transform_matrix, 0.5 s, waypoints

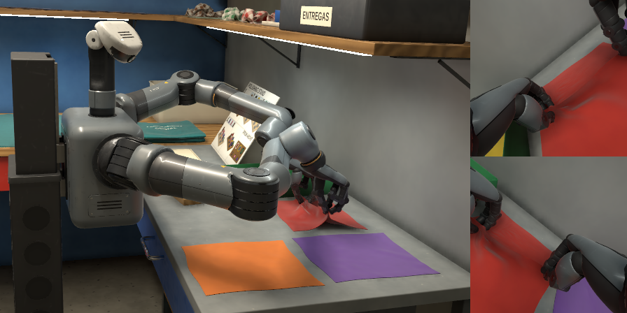R 610 -156 49, 1 0 -100, 100 -6 1, 0, tips 14 40 121, 23 45 123, 6 53 120, -14 42 56. L 624 18 16, 0 -1 -100, -100 5 0, 8, tips 18 -43 121, 25 -66 124, 6 -68 123, -14 -43 57. Base. Camera -149 -1466 549, 34 91 -24, 94 -34 5
right matrix: 0.059 0.998 0.005 0.610 0.998 -0.059 0.002 -0.156 0.002 0.005 -1.000 0.049; gripper: 0.000; thumb: 0.014 0.040 0.121; index: 0.023 0.045 0.123; middle: 0.006 0.053 0.120; ring: -0.014 0.042 0.056
left matrix: -0.052 -0.999 0.004 0.624 -0.999 0.052 -0.010 0.018 0.010 -0.004 -1.000 0.016; gripper: 0.008; thumb: 0.018 -0.043 0.121; index: 0.025 -0.066 0.124; middle: 0.006 -0.068 0.123; ring: -0.014 -0.043 0.057
base: 0.000 0.000 0.000

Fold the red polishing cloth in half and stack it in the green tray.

right matrix: 0.059 0.998 0.005 0.611 0.998 -0.059 0.002 -0.156 0.002 0.005 -1.000 0.049; thumb: 0.020 0.062 0.110; index: 0.022 0.032 0.117; middle: 0.006 0.050 0.118; ring: -0.013 0.042 0.057
left matrix: -0.054 -0.999 -0.008 0.621 -0.999 0.054 -0.005 0.018 0.005 0.008 -1.000 0.014; gripper: 0.000; thumb: 0.021 -0.066 0.110; index: 0.024 -0.047 0.119; middle: 0.006 -0.056 0.119; ring: -0.013 -0.043 0.056
